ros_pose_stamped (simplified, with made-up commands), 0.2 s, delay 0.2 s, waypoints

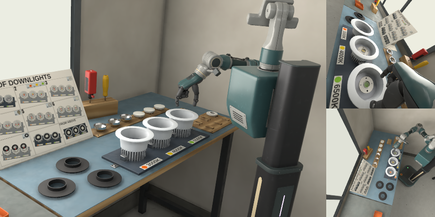R 402 126 140, 1 0 -100, 11 99 0, 43, tips 15 7 124, 15 86 125, 7 44 67, -10 42 59, -22 41 54. Base. Camera -1002 879 664, 86 -39 -33, -39 -92 9
pose: {position: {x: 0.4022, y: 0.1259, z: 0.1401}, orientation: {x: 0.053, y: 0.999, z: -0.002, w: 0.004}}
gripper: {position: 0.0433}
thumb: {thumb_x: 0.0148, thumb_y: 0.0066, thumb_z: 0.1243}
index: {index_x: 0.0146, index_y: 0.0858, index_z: 0.1252}
middle: {middle_x: 0.0067, middle_y: 0.0439, middle_z: 0.0669}
ring: {ring_x: -0.0098, ring_y: 0.0420, ring_z: 0.0587}
little: {little_x: -0.0221, little_y: 0.0407, little_z: 0.0536}
base: {forward: 0.0000, left: 0.0000, turn_left: 0.000}

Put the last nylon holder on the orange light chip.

pose: {position: {x: 0.4600, y: 0.0429, z: 0.1192}, orientation: {x: 0.052, y: 0.999, z: -0.002, w: 0.002}}
gripper: {position: 0.0429}
thumb: {thumb_x: 0.0148, thumb_y: 0.0071, thumb_z: 0.1243}
index: {index_x: 0.0146, index_y: 0.0860, index_z: 0.1252}
middle: {middle_x: 0.0067, middle_y: 0.0439, middle_z: 0.0729}
ring: {ring_x: -0.0097, ring_y: 0.0402, ring_z: 0.0654}
little: {little_x: -0.0216, little_y: 0.0395, little_z: 0.0581}
base: {forward: -0.0002, left: 0.0001, turn_left: 0.001}
